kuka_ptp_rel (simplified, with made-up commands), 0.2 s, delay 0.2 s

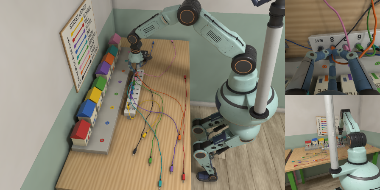R joints 13 39 80 3 50 -69, 553 -129 831, 2 0 -100, 57 82 1, 3, tips 0 -10 146, 6 3 144, -10 5 146. Torso joints 211. Base. Camera 329 1078 1790, 11 -71 -69, -99 -13 -2

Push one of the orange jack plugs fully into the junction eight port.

PTP_REL {A1 0.01, A2 -0.05, A3 -0.01, A4 0.00, A5 0.06, A6 -0.01}
GRIP(29.4)
SET_thumb({thumb_x 0.0, thumb_y 0.1, thumb_z 0.9})
SET_index({index_x 0.8, index_y 0.6, index_z 0.2})
SET_middle({middle_x -1.1, middle_y 0.1, middle_z 0.5})
